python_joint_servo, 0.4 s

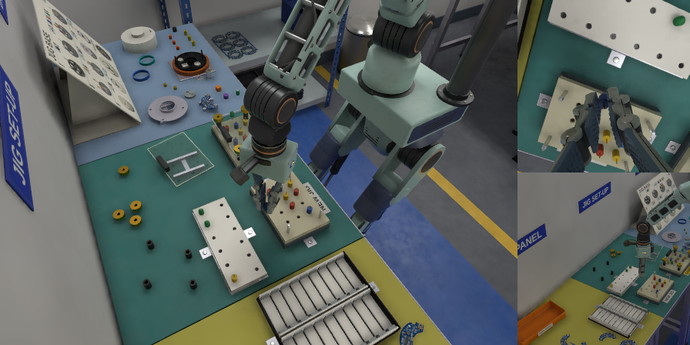R joints -18 30 -1 107 1 42 -18, 484 142 109, 1 0 -100, 58 -82 0, 11. Torso joints 352. Base. Camera 724 527 756, -32 -56 -77, -87 49 0
arm.servo_j([-0.312, 0.524, -0.011, 1.869, 0.010, 0.738, -0.318])
arm.gripper.move(0.011)
torso.move(0.352)
base.move(0.000, 0.000, 0.000)

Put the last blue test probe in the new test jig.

arm.servo_j([-0.331, 0.486, -0.005, 2.025, 0.008, 0.629, -0.292])
arm.gripper.move(0.000)
